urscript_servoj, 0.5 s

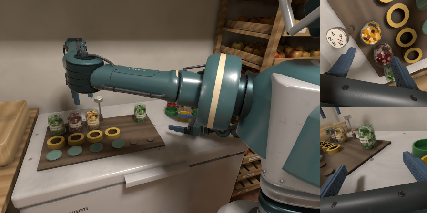R joints 55 -15 -103 65 -93 -10 -26, 339 362 48, 11 99 -10, 99 -11 0, 108. L joints 77 108 -77 69 94 -92 -133, 196 733 155, 0 0 -100, -100 7 0, 69. Torso joints 404. Base. Camera -413 219 506, 85 25 -45, 31 -95 5
servoj([0.9642, -0.2641, -1.7914, 1.1374, -1.6263, -0.1808, -0.4537]) # right
rq_move(5) # right
servoj([1.3377, 1.8874, -1.3412, 1.1972, 1.6407, -1.6051, -2.3178]) # left
rq_move(95) # left
set_torso([0.404])
set_base([0.000, 0.000, 0.0000])

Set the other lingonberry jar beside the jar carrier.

servoj([0.9636, -0.2639, -1.7907, 1.1378, -1.6256, -0.1805, -0.4556]) # right
servoj([1.3306, 1.8690, -1.4592, 1.0234, 1.6863, -1.5021, -2.4198]) # left
set_base([0.000, 0.000, 0.0001])
